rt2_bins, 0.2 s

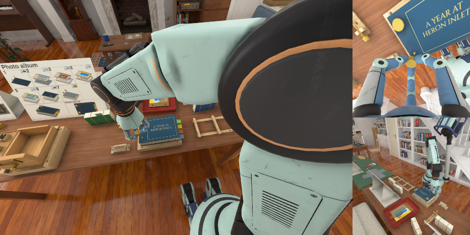R 323 318 958, 0 0 -100, -85 -53 0, 19, tips 0 -17 145, 15 9 145, -16 9 146. Base. Head -10 55. Camera 48 196 1421, 57 -10 -82, -17 -98 0

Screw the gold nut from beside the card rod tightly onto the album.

0 125 122 125 128 129 130 247 128 128 128 128 128 128 128 128 128 128 128 128 128 128
